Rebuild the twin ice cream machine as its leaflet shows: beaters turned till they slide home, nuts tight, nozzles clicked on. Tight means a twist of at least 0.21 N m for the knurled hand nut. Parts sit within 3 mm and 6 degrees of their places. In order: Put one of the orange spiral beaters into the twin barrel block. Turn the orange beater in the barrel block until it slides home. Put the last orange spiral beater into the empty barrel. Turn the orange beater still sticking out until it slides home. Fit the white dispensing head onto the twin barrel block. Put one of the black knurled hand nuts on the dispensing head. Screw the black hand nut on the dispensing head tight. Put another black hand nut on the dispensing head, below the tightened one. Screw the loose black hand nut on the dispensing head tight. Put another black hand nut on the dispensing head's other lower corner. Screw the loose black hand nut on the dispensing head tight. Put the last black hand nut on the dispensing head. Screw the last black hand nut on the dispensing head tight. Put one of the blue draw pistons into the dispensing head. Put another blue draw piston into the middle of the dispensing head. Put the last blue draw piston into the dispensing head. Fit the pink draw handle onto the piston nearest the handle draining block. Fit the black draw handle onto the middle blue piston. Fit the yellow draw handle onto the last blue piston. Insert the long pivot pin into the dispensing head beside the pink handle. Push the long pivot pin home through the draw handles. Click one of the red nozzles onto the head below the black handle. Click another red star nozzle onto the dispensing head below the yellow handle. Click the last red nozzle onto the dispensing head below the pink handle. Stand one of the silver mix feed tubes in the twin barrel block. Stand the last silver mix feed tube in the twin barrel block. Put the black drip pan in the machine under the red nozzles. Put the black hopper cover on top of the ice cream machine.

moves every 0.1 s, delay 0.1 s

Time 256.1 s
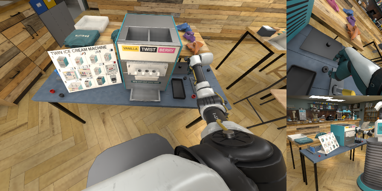C557 R598639404500600500521500598024t515519624i515574625m506543574r490540566l479539559e579598301 E480552

R499523496501500500500
R499520497
R499516498
R499513499
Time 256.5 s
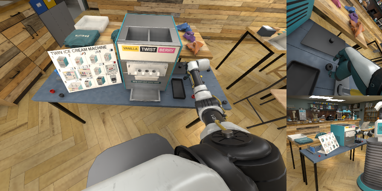C557 R598648403500600500521500598024t515519624i515574625m506543574r490540566l479539559e577600300 E480552

R499510499
R500507499
R500503498
hold
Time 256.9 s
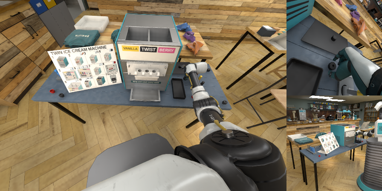C557 R598653403500600500521500598024t515519624i515574625m506543574r490540566l479539559e575601301 E480552

hold
hold
Rt500505500i500495500
hold
Ri500495500
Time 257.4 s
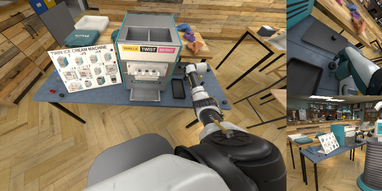C557 R598653403500600500521500598021t515522624i515572626m506543574r490540566l479539559e575601301 E480552

Rt500504500i500495500
Rt500504500i500495500
Rt500504500i500494500
Rt500502499i500497499
